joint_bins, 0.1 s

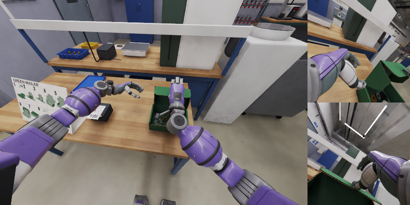R joints 30 19 -50 105 -64 -53 81, 539 -39 272, 89 -1 -46, 46 -1 89, 43, tips 16 18 124, 21 74 125, 4 78 124, -12 83 122. L joints 50 38 -41 62 116 -45 -5, 569 161 188, -7 -87 -49, -100 8 0, 54, tips 15 -12 124, 21 -81 125, 4 -81 125, -12 -82 122. Torso joints 531. Base. Head 7 47. Camera 93 10 626, 67 9 -73, 13 -99 0

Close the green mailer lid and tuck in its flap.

132 127 131 130 152 122 110 160 127 119 128 128 134 129 128 131 129 128 129 128 128 128 128 128 128 128 128 144 128 128 128 128 128 128 128 128 128 128 128 128 128 128 128 128 128 128
